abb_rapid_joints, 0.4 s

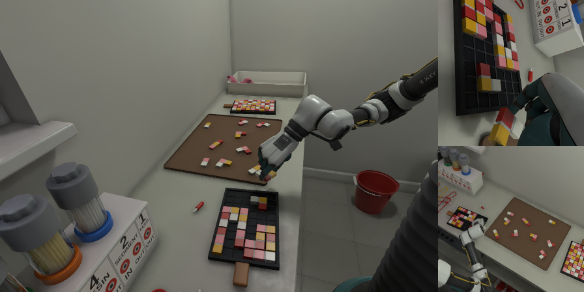R joints -14 40 123 22 -62 -6, 406 -369 66, 15 -31 -94, 92 38 2, 27, tips 15 17 124, 15 74 125, 7 45 63, -10 43 56, -22 42 51. Torso joints 364. Base. Camera 678 130 526, -20 -82 -53, -96 28 -7
MoveAbsJ [-13.5,39.6,123.2,22.0,-62.0,-5.7], vmax, fine, tool0;
g_MoveTo 27.1;
Set_thumb [14.5,17.4,124.1];
Set_index [14.6,73.9,125.2];
Set_middle [6.5,45.1,62.6];
Set_ring [-10.4,43.2,55.6];
Set_little [-22.1,42.1,50.7];
Set_torso [364.3];
Set_base [0.0,0.0,0.0];

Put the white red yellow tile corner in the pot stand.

MoveAbsJ [-8.0,34.8,121.6,35.2,-64.3,-29.8], vmax, fine, tool0;
g_MoveTo 11.8;
Set_thumb [15.8,29.6,122.3];
Set_index [16.1,62.6,123.2];
Set_middle [6.6,44.3,63.1];
Set_ring [-10.7,43.5,55.5];
Set_little [-21.7,42.1,50.6];
